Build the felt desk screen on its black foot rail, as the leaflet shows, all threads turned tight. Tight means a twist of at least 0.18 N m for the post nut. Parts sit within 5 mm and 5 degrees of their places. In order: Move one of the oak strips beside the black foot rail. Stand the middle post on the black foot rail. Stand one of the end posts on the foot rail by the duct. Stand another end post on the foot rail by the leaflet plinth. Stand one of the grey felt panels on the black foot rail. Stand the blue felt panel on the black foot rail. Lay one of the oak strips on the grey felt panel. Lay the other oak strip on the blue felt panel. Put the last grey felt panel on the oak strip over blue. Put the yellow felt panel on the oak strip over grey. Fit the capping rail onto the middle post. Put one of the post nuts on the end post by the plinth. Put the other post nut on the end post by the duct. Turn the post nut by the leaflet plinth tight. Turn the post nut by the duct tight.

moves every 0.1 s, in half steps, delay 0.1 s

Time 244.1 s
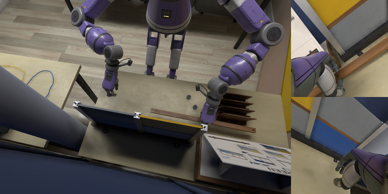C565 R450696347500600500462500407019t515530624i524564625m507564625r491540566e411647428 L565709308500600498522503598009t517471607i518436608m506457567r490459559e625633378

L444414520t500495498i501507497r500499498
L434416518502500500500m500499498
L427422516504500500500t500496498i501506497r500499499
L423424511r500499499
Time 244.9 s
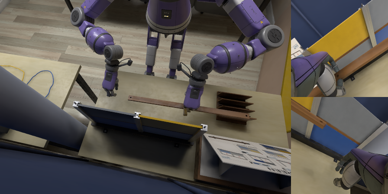C565 R450696347500600500462500407019t515530624i524564625m507564625r491540566e411646428 L537674314500600498521502598010t518471607i518436608m506455563r490457556e614628365

L418432489502500500500
L416434487
L414436486e414472455
L415440479m500500501e413466462
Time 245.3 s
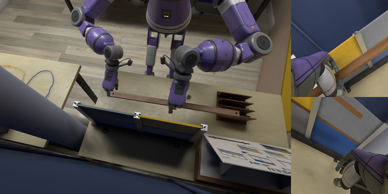C565 R450696347500600500462500407019t515530624i524564625m507564625r491540566e411646428 L520660311500600500521501598010t518471607i518436608m506455563r490457557e598625354

L414440473500498500500e410464466
L416444467e408464474
L415448461
L421454459
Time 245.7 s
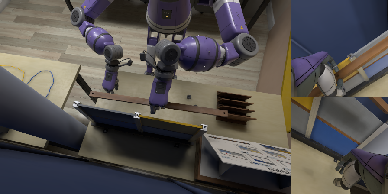C565 R450696347500600501462500407019t515530624i524564625m507564625r491540566e411647428 L502648306500600500520500598010t518471607i518436608m506455564r490457557e579618347

L433472463500500500500
L450490469
L469506479
L487510489
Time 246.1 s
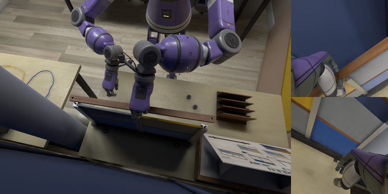C565 R450696347500600500462500407019t515530624i524564625m507564625r491540566e411646429 L487641299500600501520499598010t518471607i518436608m506455564r490457557e562612345

hold
L502502500
hold
hold
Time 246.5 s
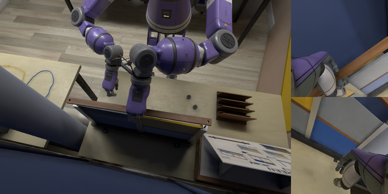C565 R450696347500600500462500407019t515530624i524564625m507564625r491540566e411646429 L485642297500600500520500598010t518471607i518436608m506455564r490457557e560612345

hold
Lt500498499r500504501
hold
Lr500504501
Lr500502501
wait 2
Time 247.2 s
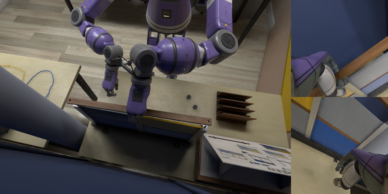C565 R450696347500600500462500407019t515530624i524564625m507564625r491540566e411646429 L486642297500600500520500598010t518471607i518436608m506455564r490462558e560613345

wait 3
L500506496500502500500
L499514494500504500500
L500518496
L500514498
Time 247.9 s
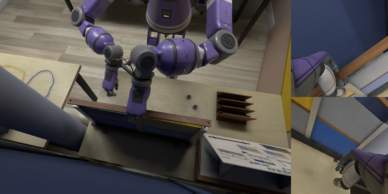C565 R450696347500600500462500407019t515530624i524564625m507564625r491540566e411646429 L486644297500600500521500598010t518471607i518436608m506455564r490462558e560613346

L500508500498500502500
hold
hold
hold
